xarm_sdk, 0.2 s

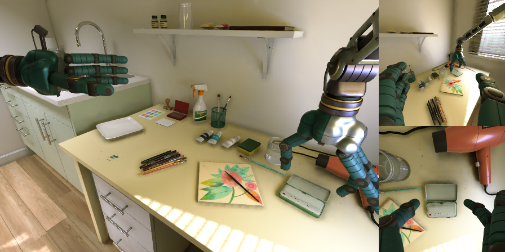R 834 -325 76, 9 -2 -100, -17 -99 0, 135, tips 0 -83 231, 37 159 211, 0 80 234, -37 164 207. L 551 244 356, 68 -72 -9, -73 -69 -1, 202, tips 0 120 232, 37 -117 234, 0 -117 234, -37 -117 234. Camera 211 -279 492, 73 52 -45, 58 -81 1
right.set_servo_cartesian([834.2, -324.6, 76.2, 179.9, -5.1, -9.5])
right.set_gripper_position(569)
right.move_thumb(0.0, -83.1, 231.5)
right.move_index(36.8, 159.4, 210.9)
right.move_middle(0.0, 80.3, 234.1)
right.move_ring(-36.8, 163.9, 207.0)
left.set_servo_cartesian([550.7, 244.4, 356.5, -174.4, -84.5, -52.2])
left.set_gripper_position(850)
left.move_thumb(0.0, 119.6, 231.8)
left.move_index(36.8, -116.9, 234.5)
left.move_middle(0.0, -116.9, 234.5)
left.move_ring(-36.8, -116.9, 234.5)

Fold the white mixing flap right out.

right.set_servo_cartesian([818.2, -322.1, 80.6, 180.3, -4.5, -12.0])
right.set_gripper_position(502)
right.move_thumb(0.0, -73.1, 231.5)
right.move_index(36.9, 164.4, 206.9)
right.move_middle(0.0, 69.3, 234.1)
right.move_ring(-36.9, 163.8, 207.1)
left.set_servo_cartesian([550.4, 244.6, 356.6, -173.8, -84.5, -52.8])
